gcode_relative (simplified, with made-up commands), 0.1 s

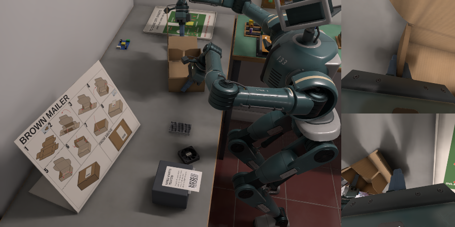R 484 -398 50, -4 47 -88, -22 -86 -46, 0. L 474 -28 24, 51 3 -86, 6 -100 0, 9. Base. Camera 507 1119 946, 1 -73 -69, -100 -3 1

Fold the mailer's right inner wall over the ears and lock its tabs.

T1 G91 G1 X-1.2 Y9.9 Z-2.9 A5.0 B0.2 C-0.1 S0.0
T2 G91 G1 X0.0 Y0.0 Z0.0 A0.0 B0.0 C0.0 S6.2
